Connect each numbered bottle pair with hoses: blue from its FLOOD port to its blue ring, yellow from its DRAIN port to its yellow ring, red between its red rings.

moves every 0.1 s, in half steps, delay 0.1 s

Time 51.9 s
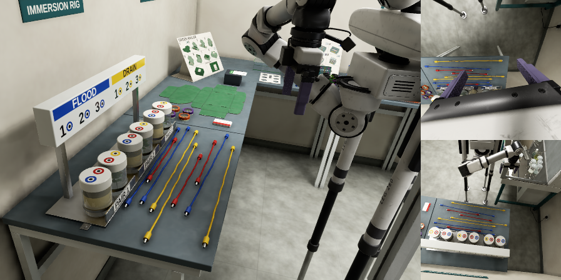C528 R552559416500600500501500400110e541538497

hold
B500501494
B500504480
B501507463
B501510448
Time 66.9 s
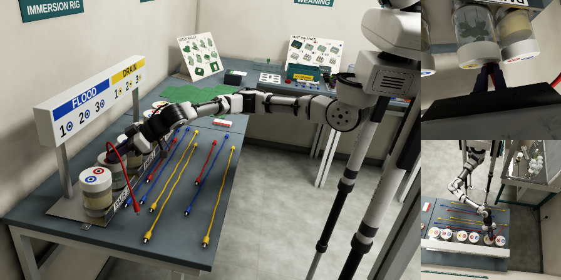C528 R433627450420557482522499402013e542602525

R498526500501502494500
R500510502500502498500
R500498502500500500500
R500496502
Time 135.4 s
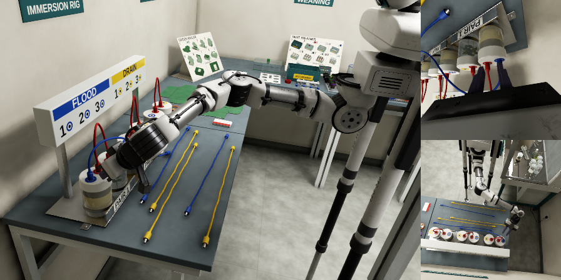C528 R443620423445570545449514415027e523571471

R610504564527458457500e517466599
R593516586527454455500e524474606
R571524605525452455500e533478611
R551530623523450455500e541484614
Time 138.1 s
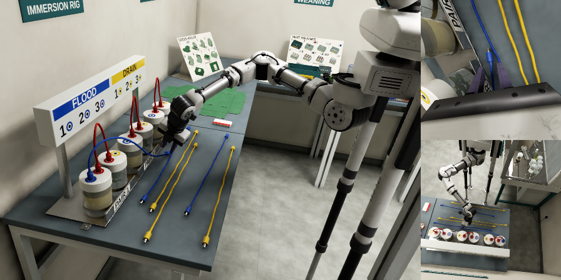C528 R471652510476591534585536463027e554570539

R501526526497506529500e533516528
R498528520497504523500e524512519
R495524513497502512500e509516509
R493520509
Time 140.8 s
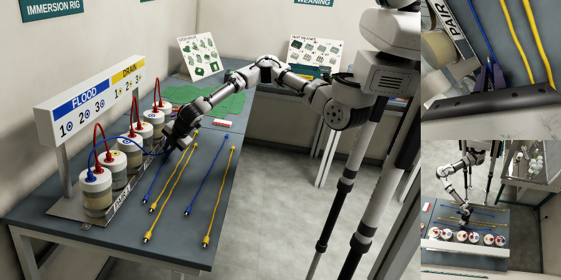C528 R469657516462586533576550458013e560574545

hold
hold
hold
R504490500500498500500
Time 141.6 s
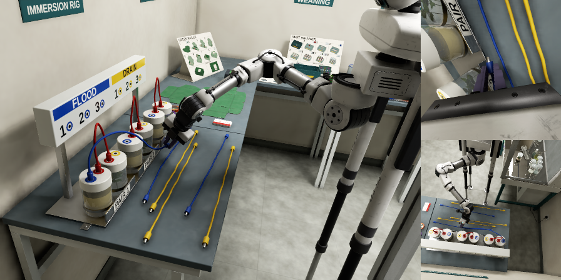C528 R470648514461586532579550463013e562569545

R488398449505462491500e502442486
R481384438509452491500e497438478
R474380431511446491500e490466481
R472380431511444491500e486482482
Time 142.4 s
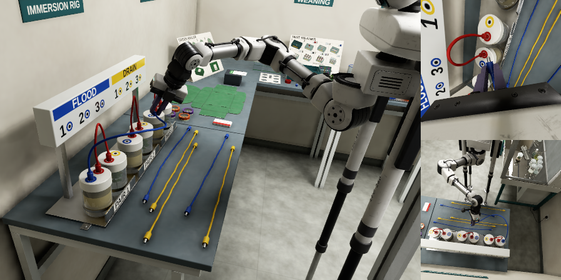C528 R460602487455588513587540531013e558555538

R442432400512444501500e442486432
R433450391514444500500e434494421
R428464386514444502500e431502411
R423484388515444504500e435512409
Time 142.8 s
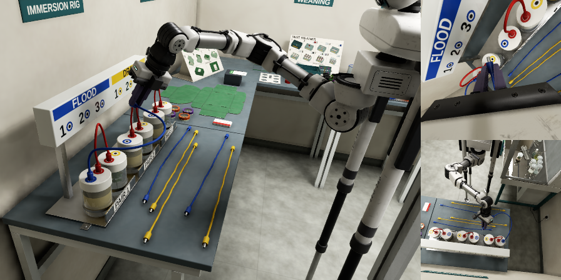C528 R447589465453588502567534566013e546552524

R420500399513446507500e441524410
R420522419513450509500e448534417
R424538438511456509500e455538427
R435548459509466507500
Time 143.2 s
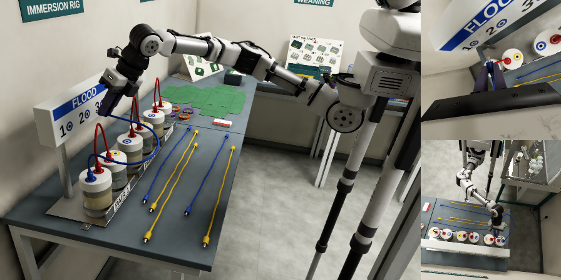C528 R431590445451587492536529589013e533556504

R447546476507476505500
R465538492504488504500
R478524501502496502500
R490510503
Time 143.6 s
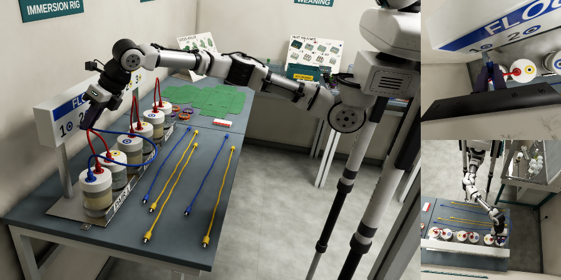C528 R421598441450586488521526594013e527563494

hold
R500502500
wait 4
R498500500
R488500501
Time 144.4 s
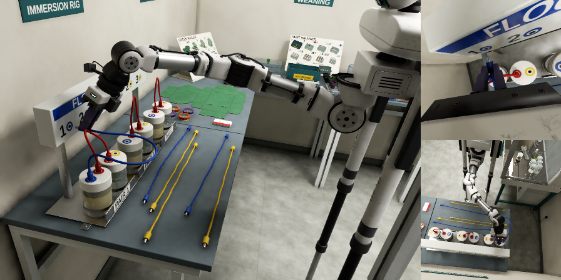C528 R420598441450586488521526594013e527564493

R480500502500500498500
R480500502
R482500504
R482500504
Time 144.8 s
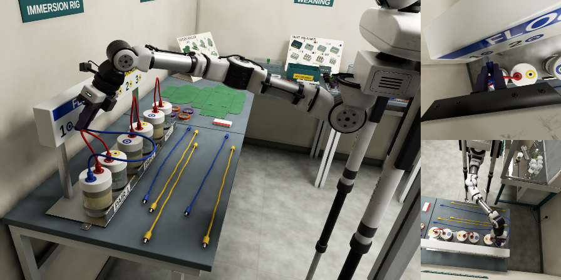C528 R417598441451586487521526594013e525565489

R482500504
R481502506500502504500
R477502511501502506500
R475502513503502508500
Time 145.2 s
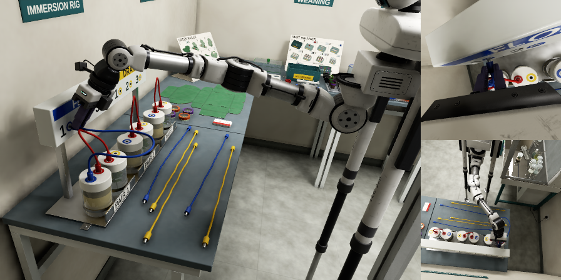C528 R414598442451586487521526594013e525566485

R472502517503504510500
R470504518501504512500
R474504519501504510500
R472504519
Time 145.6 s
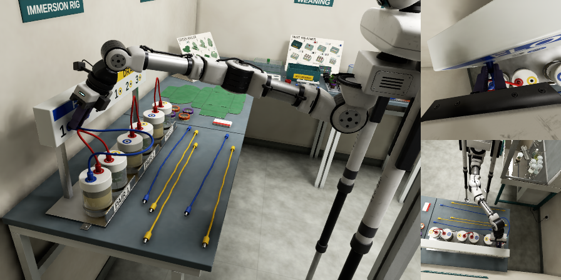C528 R413598442449585488520526594013e524566483

R474504517
R482504514501504506500
R489502509500504502500
R497502506500502500500
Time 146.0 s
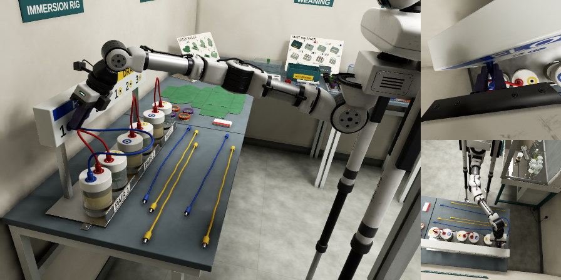C528 R413598442449585487520526594013e524566483

R502502502500502498500
R504502504
hold
hold
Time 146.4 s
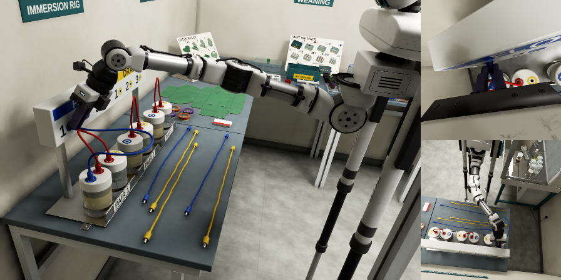C528 R413598442449585487520526594013e524566484

R500498500500500500500
hold
hold
R502498500
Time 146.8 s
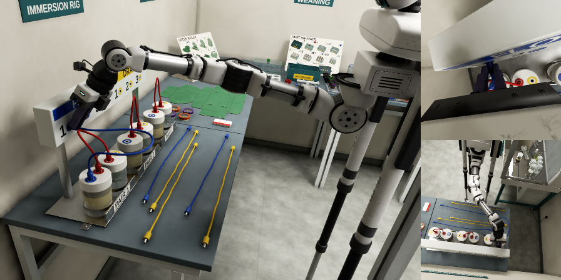C528 R413598442449585487520527594013e524566484

R502498500500500500510
R502500500
R504500500500500498500
hold
R504502500
hold
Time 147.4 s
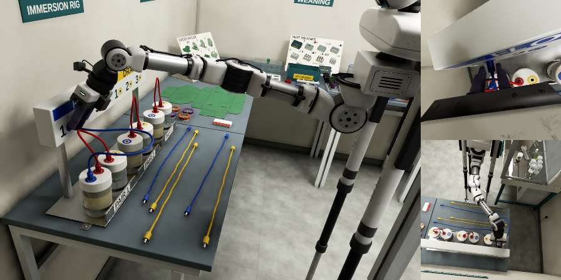C528 R413598442450586487521526594023e524566484

hold
hold
R500498500
R504492502
R510482503500502500500
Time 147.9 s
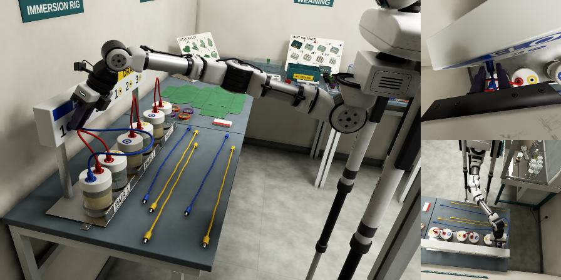C528 R413598442450586487521526594023e524566484

R525468503496508496500
R540458497487518493500
R557454491475534491500
R573458484464550484500e521472558
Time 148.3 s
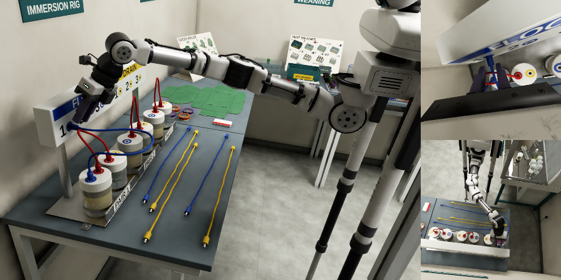C528 R418592442451586487527530592023e526563489

R582464476453566479500e523476558
R585470472447576474500e522482554
R590480473446580470500e524490554
R592486477446580468500e524492554
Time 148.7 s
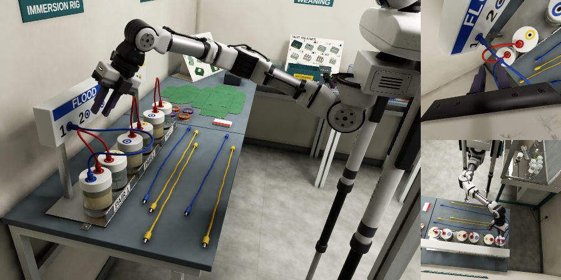C528 R434585438455587481567547558023e531559501

R593494483448580468500e527498557
R595500487450580466500e529498557
R595506489451582463500e531502557
R596508491451582461500e533502555
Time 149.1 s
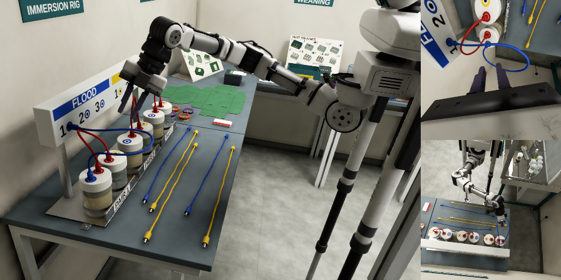C528 R454583434461588473592539493023e537557514

R596508491453582459500e534502552
R596508493455580457500e536500548
R586518494456580455500e533504544
R572530500460580454500e531508541
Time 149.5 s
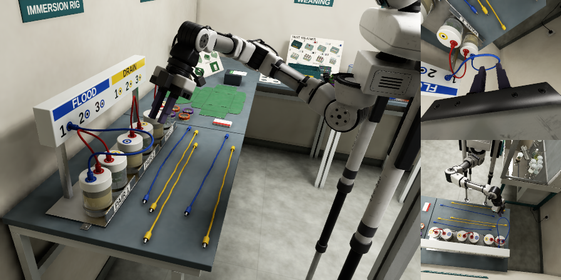C528 R474585433467588465575502433023e544557525

R551550506462582452500e526516537
R532568514462582450500e524526535
R516580520464580450500e520534532
R507586523468580447500e518538530
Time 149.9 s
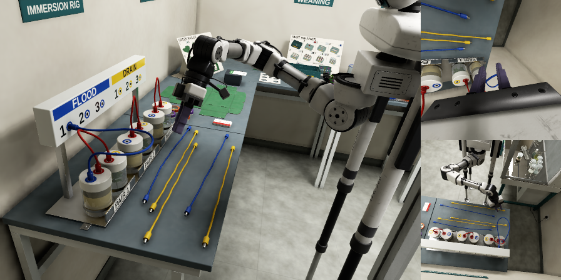C528 R486595434473587459519463409023e550560533

R503590524470580447500e513538523
R503592524472580447500e515536522
R505592524471580445500e514536520
R505590524473578443500e510538515
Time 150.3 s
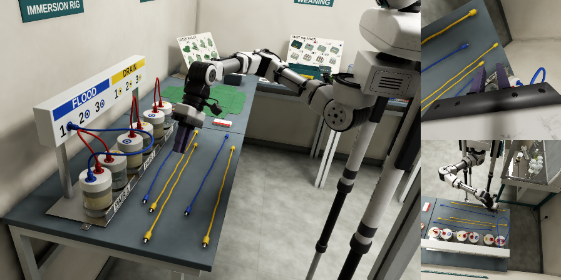C528 R487614439480586453452450428023e553568538

R505590524477578440500e510538515
R503590524479576440500e510536513
R491586525482570446500
R473580525487560453500
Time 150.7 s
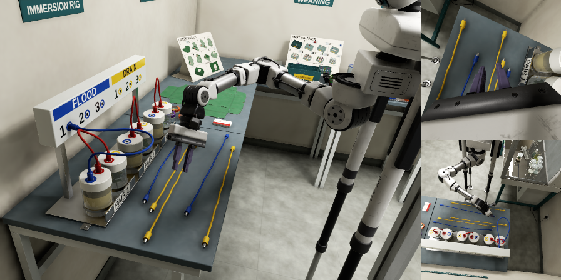C528 R488633444488584447406473478023e556576541

R445568527490542467500
R421560527493526479500e464542468
R410550525497512488500
R412540520
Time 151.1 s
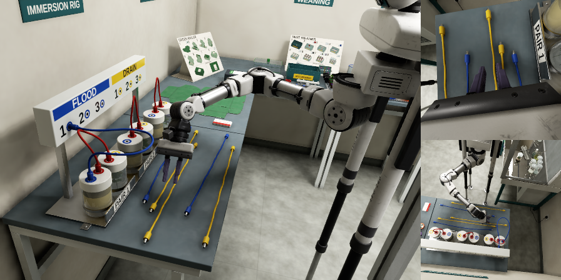C528 R477648449492582444401498512023e552585538

R433528514
R457516509502500502500
R478506505
hold
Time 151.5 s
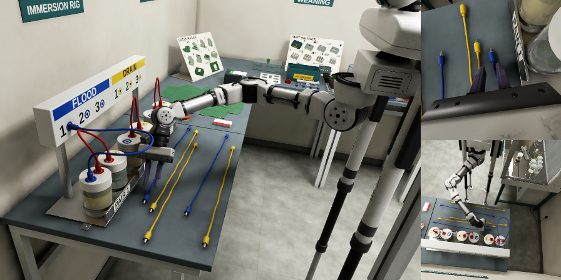C528 R463654453493582444401501513023e545592531

R498500500500500502500
hold
hold
hold
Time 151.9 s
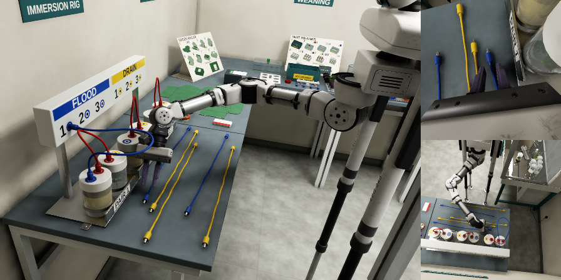C528 R462654453492582444401500513023e544592530

hold
hold
hold
R500500502
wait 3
R498506486
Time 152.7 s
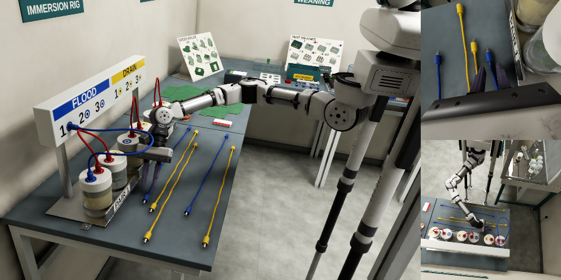C528 R462654453492582444401500513023e544592530

R497512472500498500500
R498520466
R499524470500498500500e484508480
R497524478e486502484
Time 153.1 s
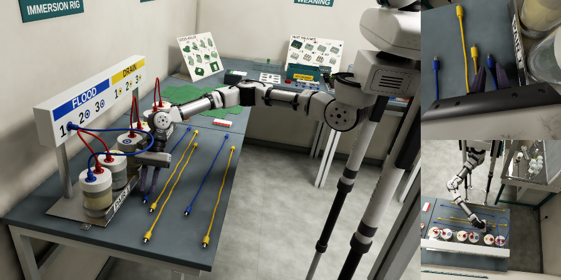C528 R461657448493582444401500512023e542594528

R498516486e491504489
R499510494
R500502498500500500500
hold
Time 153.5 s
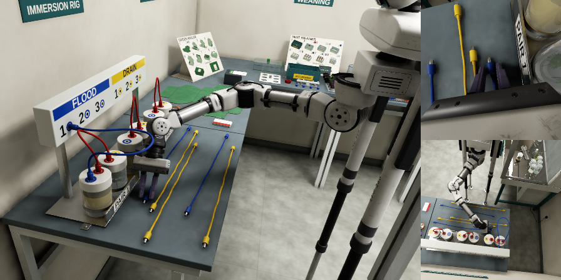C528 R461660445493582444401500512023e541595525

hold
R500500500500500500477
hold
hold
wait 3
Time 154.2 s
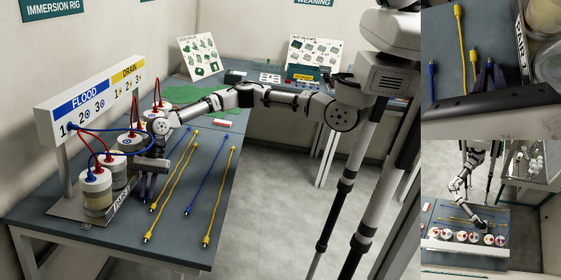C528 R461660445493582444401500512014e540595525

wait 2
R502496502
R506488501
R510472501505498507500
R514456502512494517500
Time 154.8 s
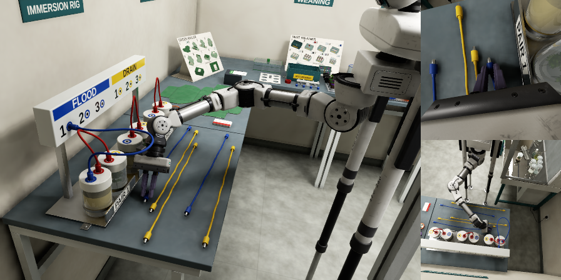C528 R462659445493583444401499512013e541594526

R519440508519490528500
R522426516529488539500e526402531
R522416520538484548500e529372521
R523410524548480551500
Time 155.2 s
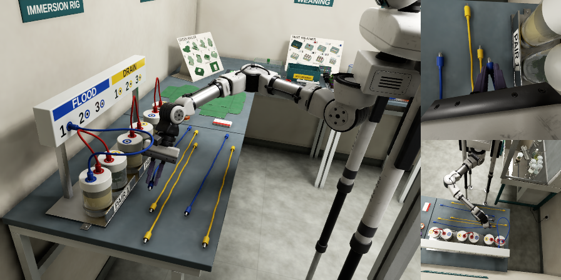C528 R466646448476587458403475502013e545580532

R519414528554480552500e530388499
R513418529558480550500e525440505
R498426536562482545500e511484505
R479436545567482543500e496500496
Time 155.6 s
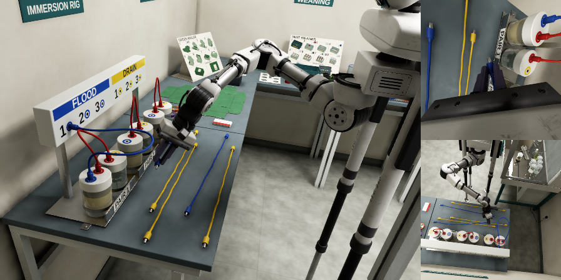C528 R470628454448584487420447472013e551558533

R460450553571484536500e482508484
R442464559572488528500e472496469
R429478565572490516500e467494462
R425484565573492504500e462494452
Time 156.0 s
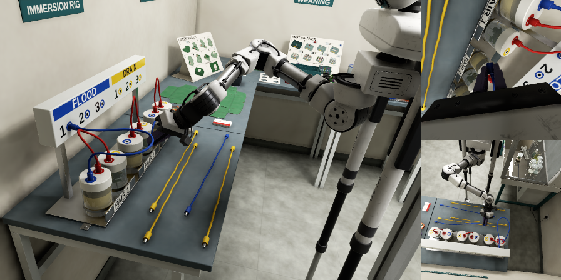C528 R460618465429568519438453437013e549558530

R429492561568494492500
R434500552557496485500
R442510541542498483500
R453518530526500485500e473506461
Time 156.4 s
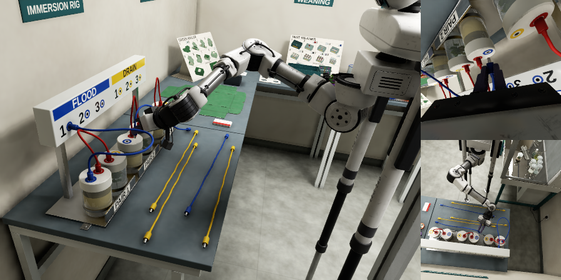C528 R446617477432558545439489421013e541556520

R464520520513500490500e481508472
R477516511506500497500
R488510503
hold
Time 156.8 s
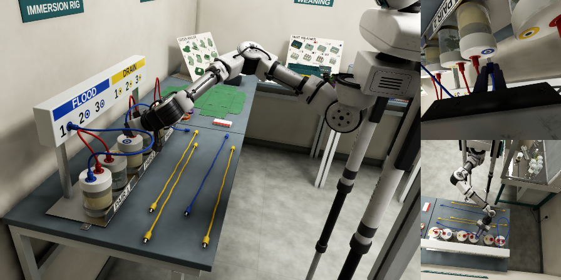C528 R439620481435557550439500421013e537558514

R498502500
hold
hold
hold
hold
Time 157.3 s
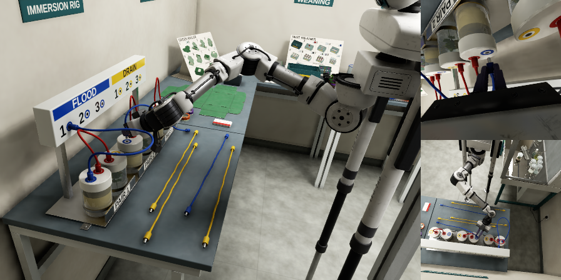C528 R439621481435557550439500421013e536558513

hold
R500502500502500502500
R502504500505500505500
R502506500505500505500
R500508502504500504500
R500510502502500502500
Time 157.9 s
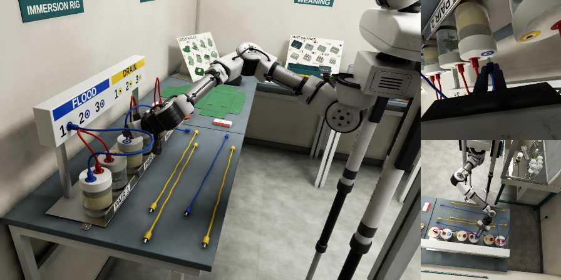C528 R439621481433554551439500421013e536559513

R500514500
R500516500
R500518500
R500524500498500498500
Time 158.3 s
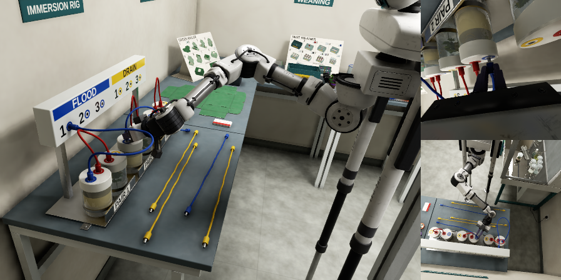C528 R439624481433553552439500421013e535561513

R500536500495500495500e496514500
R498544502495500491500e496516500
R498552502493500489500e494520499
R498558502492500487500
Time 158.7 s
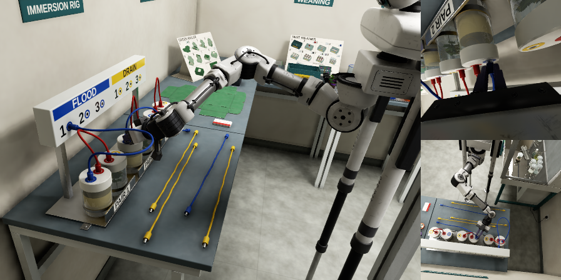C528 R439626481433553552439500421013e535562513

R498556500492500487500
R498558500
R498556500
R500540500495498489500
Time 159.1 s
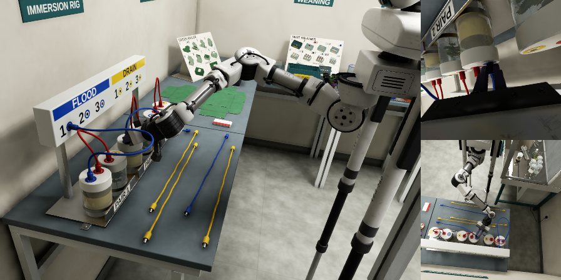C528 R439627481433553552438499421014e534563512

R500524500497498492500
R500508500500498496500
R502496500500500500500
R502494500
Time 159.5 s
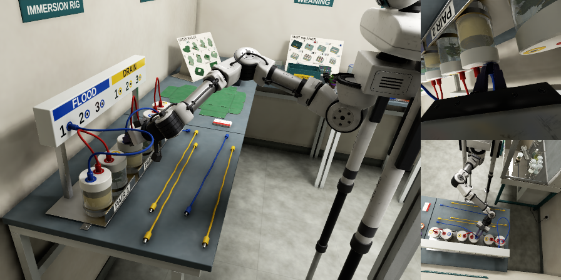C528 R439627481433554552439500421013e535563513

hold
hold
R500494498502500500514
R502496498e500494496
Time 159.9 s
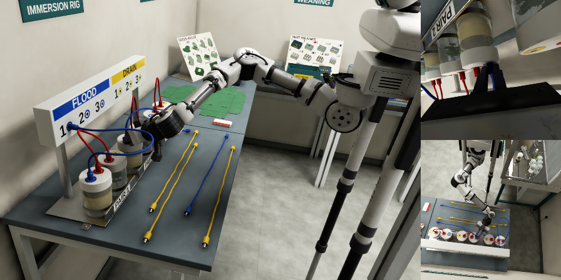C528 R439627481433554552439500421013e535563513

Re500492496
hold
R507492493
R517490490
